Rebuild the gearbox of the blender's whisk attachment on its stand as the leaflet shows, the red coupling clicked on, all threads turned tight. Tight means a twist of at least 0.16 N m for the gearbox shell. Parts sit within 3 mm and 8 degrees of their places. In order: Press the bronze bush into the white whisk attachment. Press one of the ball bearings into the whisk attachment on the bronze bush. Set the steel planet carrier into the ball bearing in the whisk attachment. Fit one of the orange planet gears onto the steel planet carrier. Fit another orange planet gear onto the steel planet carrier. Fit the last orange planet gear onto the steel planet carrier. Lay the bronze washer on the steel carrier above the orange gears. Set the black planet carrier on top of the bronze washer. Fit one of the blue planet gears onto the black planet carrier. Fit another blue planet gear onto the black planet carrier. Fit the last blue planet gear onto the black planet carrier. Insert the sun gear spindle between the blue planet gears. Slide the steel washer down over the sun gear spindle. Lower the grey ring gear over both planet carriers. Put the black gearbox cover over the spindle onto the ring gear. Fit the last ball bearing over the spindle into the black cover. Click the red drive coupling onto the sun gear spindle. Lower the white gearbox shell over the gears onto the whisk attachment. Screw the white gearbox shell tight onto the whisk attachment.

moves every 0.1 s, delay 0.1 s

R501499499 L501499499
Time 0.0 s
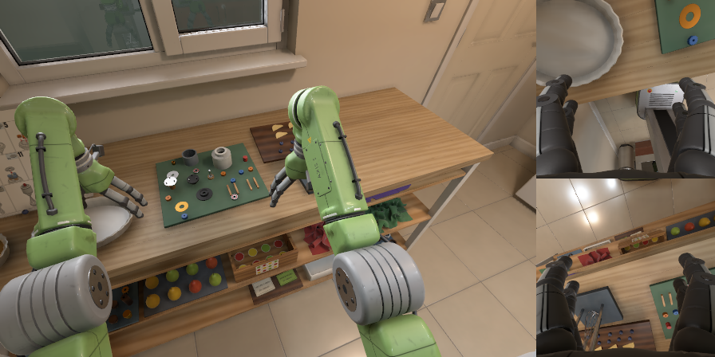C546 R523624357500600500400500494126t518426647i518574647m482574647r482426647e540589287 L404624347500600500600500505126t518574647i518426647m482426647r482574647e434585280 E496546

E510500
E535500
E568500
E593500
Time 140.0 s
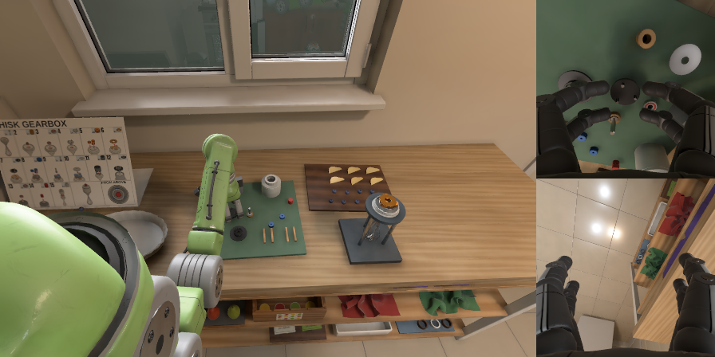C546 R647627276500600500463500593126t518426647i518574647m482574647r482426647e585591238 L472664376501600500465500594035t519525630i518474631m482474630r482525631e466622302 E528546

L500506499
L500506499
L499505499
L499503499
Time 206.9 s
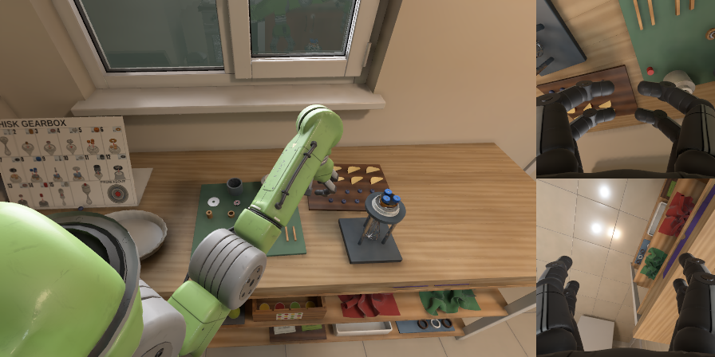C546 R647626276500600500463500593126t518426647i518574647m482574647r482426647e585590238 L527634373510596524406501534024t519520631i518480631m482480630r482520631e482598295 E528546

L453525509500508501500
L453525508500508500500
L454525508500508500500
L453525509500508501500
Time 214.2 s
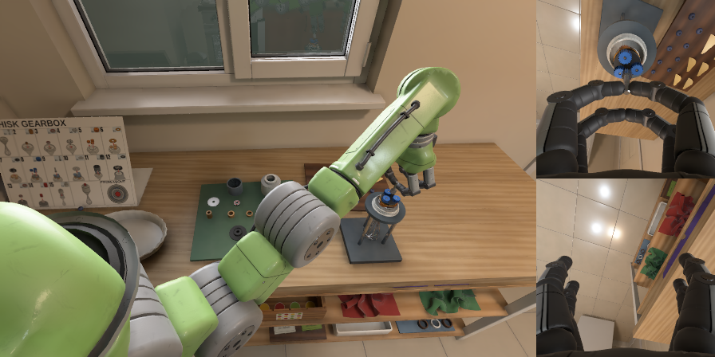C546 R646626276500600500463500593126t518426647i518574647m482574647r482426647e584590238 L583610354525597508470500595003t519510630i518491630m482494629r482506629e511576303 E528546

hold
hold
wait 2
L497499500
hold
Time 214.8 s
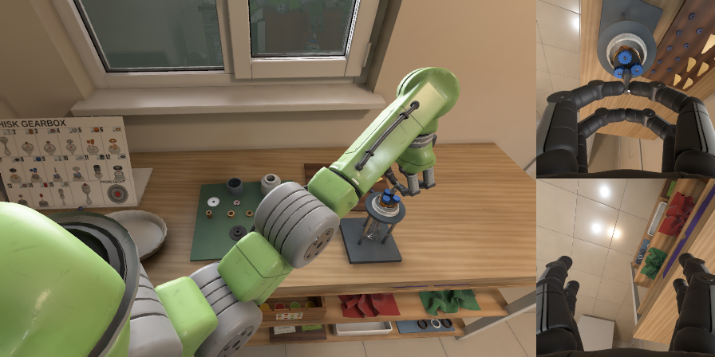C546 R646626276500600500463500593126t518426647i518574647m482574647r482426647e584590238 L583610354525597508470500595003t519510630i518491630m482494629r482506629e511576303 E528546

hold
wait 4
L499502499
L499505498
L498506498
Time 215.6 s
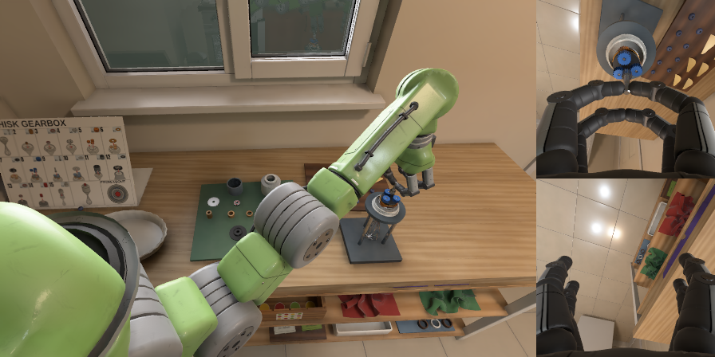C546 R646626276500600500463500593126t518426647i518574647m482574647r482426647e584590238 L582611354525597508470500595003t519510630i518491630m482494629r482506629e511577303 E528546

L498505499
L498504500
L498504500
L498505499
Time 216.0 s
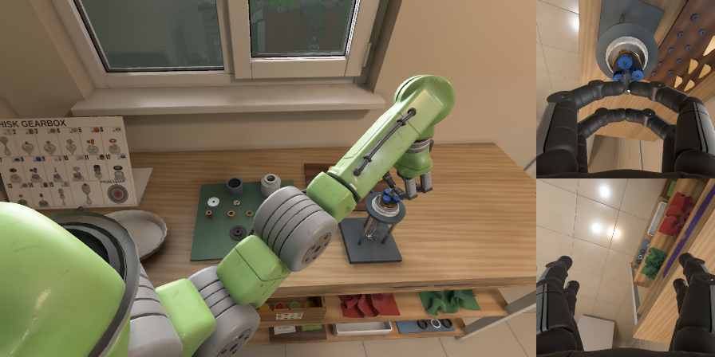C546 R646626276500600500463500593126t518426647i518574647m482574647r482426647e584590238 L582613354525597508470500595003t519510630i518491630m482494629r482506629e510579303 E528546

L498505499
L499502499
L499501499i500509495
hold
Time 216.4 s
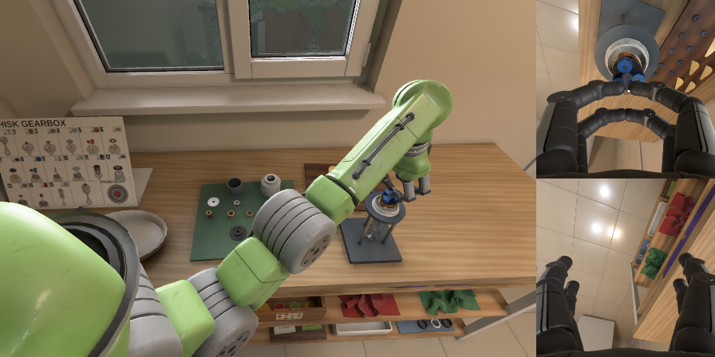C546 R646626276500600500463500593126t518426647i518574647m482574647r482426647e584590238 L582615354525597508470500595003t519510630i518491630m482494629r482506629e510580303 E528546

hold
hold
Lt500498499i500505497m500503498r500497498
Lt500499500i500501500m500501500r500499500
Lt500501500i500499500m500499500r500501500
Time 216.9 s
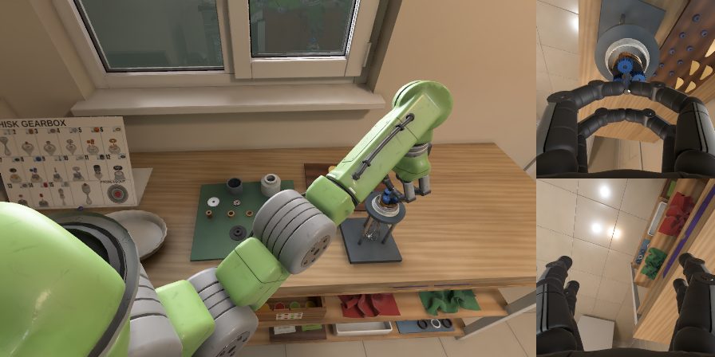C546 R646626276500600500463500593126t518426647i518574647m482574647r482426647e584590238 L583615354525597508470500595003t519511631i518491630m482494629r482506630e510580303 E528546

Lt500502500i500498500m500498500r500502500
Li500498500m500498500r500502500
Lt500503500i500497500m500497500r500503500
Lt500506500i500494500m500492500r500508500
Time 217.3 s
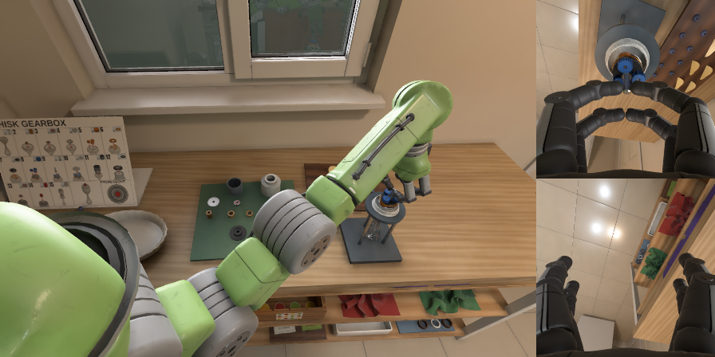C546 R646626276500600500463500593126t518426647i518574647m482574647r482426647e584590238 L583615354525597508470500595009t519513631i518488631m482491630r482509630e510580303 E528546

Lt500504500
Lm500494501r500506501
hold
hold
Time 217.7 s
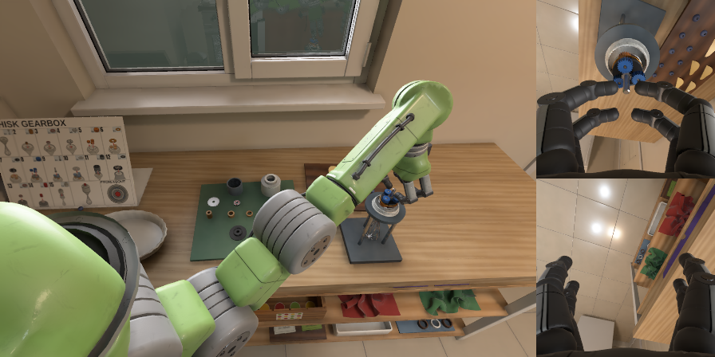C546 R646626276500600500463500593126t518426647i518574647m482574647r482426647e584590238 L583615354525597508470500595018t519517631i518484631m482484630r482516630e510580303 E528546

Lr500501500
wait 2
L497489500t499505500i500495500m500495500r500505500
L493480500500499501500t499509500i500491500m500491500r500509500
L480479502500497501500t500508500
L465485503499496502500
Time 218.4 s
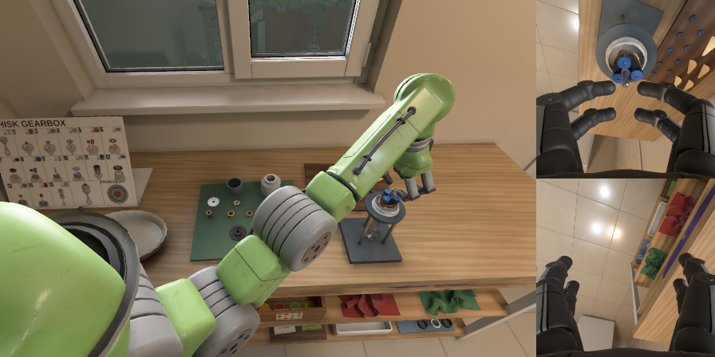C546 R646627276500600500463500593126t518426647i518574647m482574647r482426647e584590238 L580610354524597508468500595030t518524631i518478631m482478631r482522631e508576303 E528546

L455498504499495502500
L450510506499494503500i500499500m500499500
L449517506498495503500
L450519506498495503500
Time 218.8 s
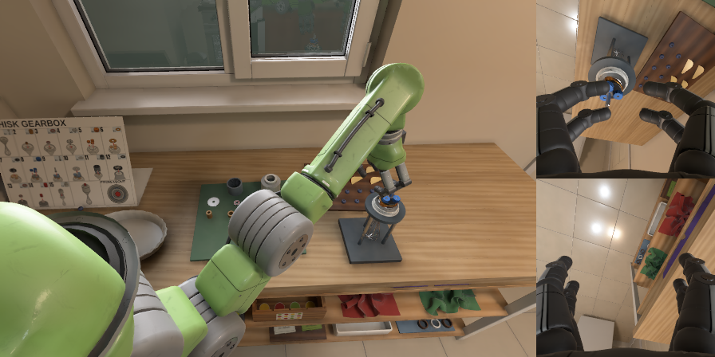C546 R646626276500600500463500593126t518426647i518574647m482574647r482426647e585590238 L562610357520597509461500592036t519526631i518474631m482474631r482526631e497580300 E528546

L451521506498494503500
L452522507498494503500
L452523507499494503500
L452523508499494504500
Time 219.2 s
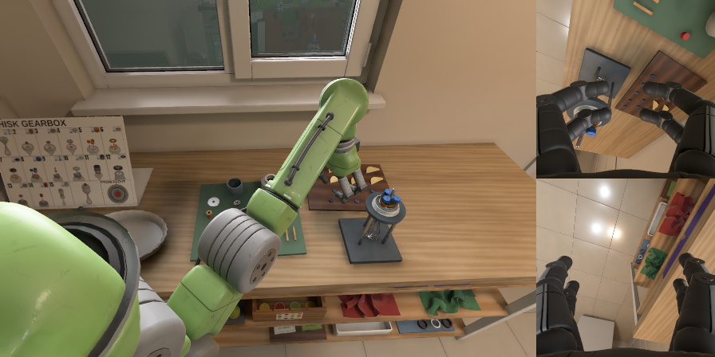C546 R647626276500600500463500593126t518426647i518574647m482574647r482426647e585590238 L541620360516598508453500588036t519526631i518474631m482474631r482526631e487590297 E528546

L452523509498494504500
L453523509498494503500
L454523510498494503500
L454523511498494503500
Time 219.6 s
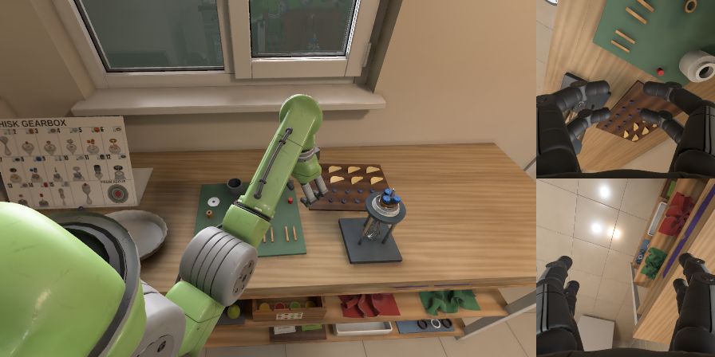C546 R647626276500600500463500593126t518426647i518574647m482574647r482426647e585590238 L520630364511599507445500584036t519526631i518474631m482474631r482526631e479597296 E528546

L455523512498494503500
L455523513499494503500
L455523514499494503500
L456523514498494503500
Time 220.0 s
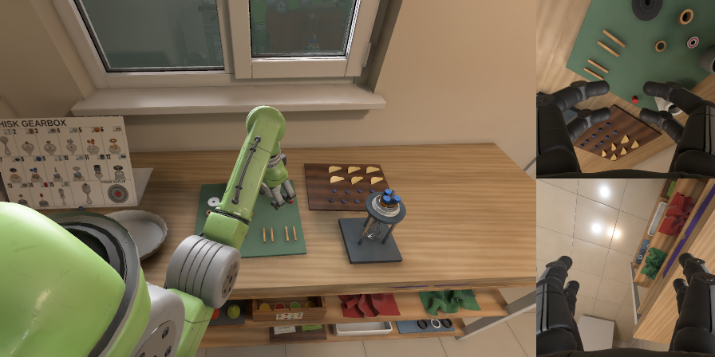C546 R647626276500600500463500593126t518426647i518574647m482574647r482426647e585590238 L500640370507600505438500578036t519526631i518474631m482474631r482526631e473602297 E528546

L456523515498494503500
L456523517499494502500
L457522518499494502500
L457521519499494503500
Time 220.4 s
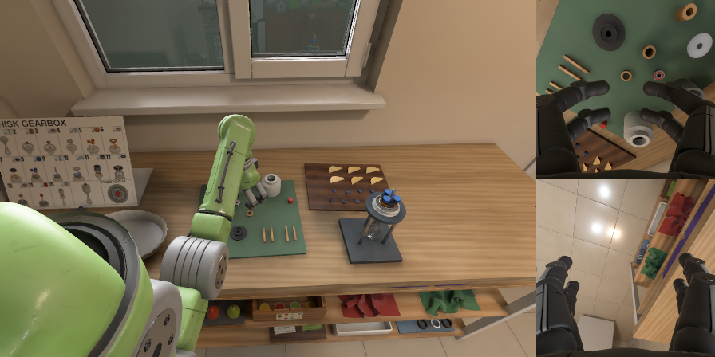C546 R647626276500600500463500593126t518426647i518574647m482574647r482426647e585590238 L481651378504600502431501572036t519526631i518474631m482474631r482526631e468606303 E528546

L457521519499494503500
L458521519499495502500
L463520517500497501500
L469519514
